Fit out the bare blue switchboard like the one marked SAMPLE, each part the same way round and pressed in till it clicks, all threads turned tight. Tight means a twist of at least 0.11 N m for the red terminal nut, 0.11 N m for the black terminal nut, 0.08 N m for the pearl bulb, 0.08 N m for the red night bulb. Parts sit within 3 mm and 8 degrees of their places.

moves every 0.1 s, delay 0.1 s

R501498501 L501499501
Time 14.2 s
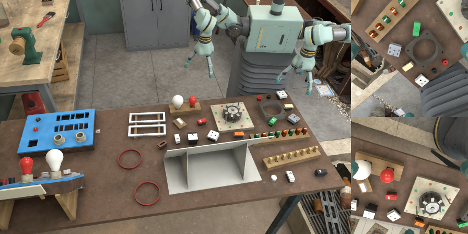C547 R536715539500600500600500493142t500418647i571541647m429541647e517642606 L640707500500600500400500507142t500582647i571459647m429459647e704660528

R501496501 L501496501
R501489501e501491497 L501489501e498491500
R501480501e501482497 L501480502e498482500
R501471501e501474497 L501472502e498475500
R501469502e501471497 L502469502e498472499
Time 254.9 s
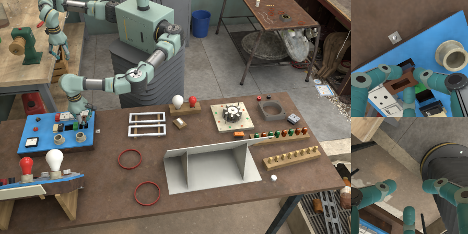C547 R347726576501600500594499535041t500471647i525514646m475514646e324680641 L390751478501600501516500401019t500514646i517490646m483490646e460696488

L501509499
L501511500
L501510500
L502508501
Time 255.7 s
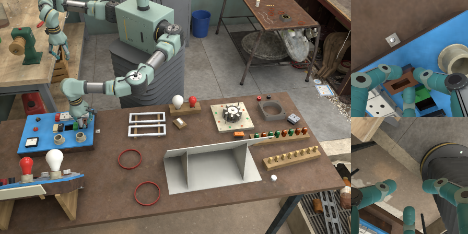C547 R347726576501600500594499535041t500471647i525514646m475514646e324680641 L390757478501600501516501401019t500514646i517490646m483490646e459699488

hold
hold
L502502500
L502505500
L502508500
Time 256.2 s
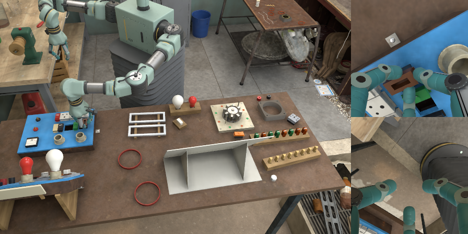C547 R347726576501600500594499535041t500471647i525514646m475514646e324680641 L390757478501600501516501401019t500514646i517490646m483490646e460700488

L502509501
L502508501
hold
hold
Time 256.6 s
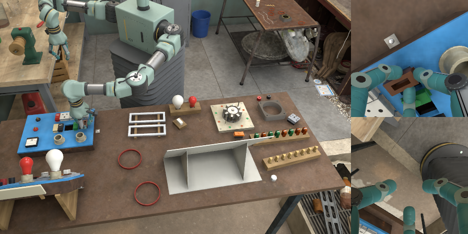C547 R347726576501600500594499535041t500471647i525514646m475514646e324680641 L390759478501600501516501401019t500514646i517490646m483490646e460701488

hold
L502501501t500497499i492502497m508502497
L501500501t500499500i499500500m501500500
L501499501t500501500i501499500m499499500
Lt500503500i502499500m498499500
Lt500504500i503498500m497498500
L502498501t500504500
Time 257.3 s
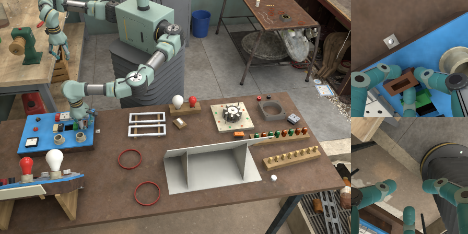C547 R347726576501600500594499535041t500471647i525514646m475514646e324680641 L390759478501600501516501401024t500517646i519489646m481489646e459701489

L502494501i502498500
L502490501t500504500i501500500m500500501
L501486504499500500500t500504500i499500500
L501485507i499501500
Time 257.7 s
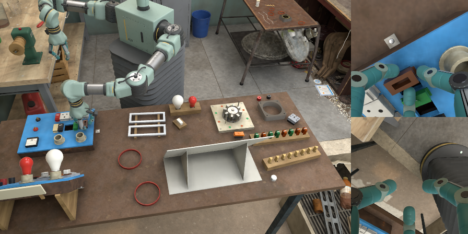C547 R347726576501600500594499535041t500471647i525514646m475514646e324680641 L390758478501600501516501401030t500521646i521488646m479488647e460700488

L500488510t500502500m500500499
L500492511499500501500m499500499
L500496509i500500501m499500500
L501498506
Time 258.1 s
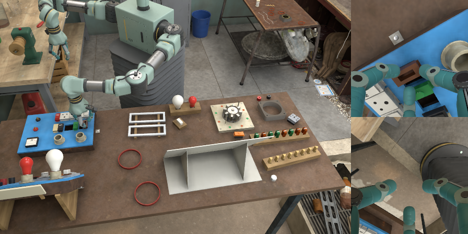C547 R347726576501600500594499535041t500471647i525514646m475514646e324680641 L389755481501600500516500401031t500524646i520488646m479488646e460698488

hold
hold
hold
L500498500500492500500t500496500i496503500m504502500
L499498500500483500500i495503500m505502500
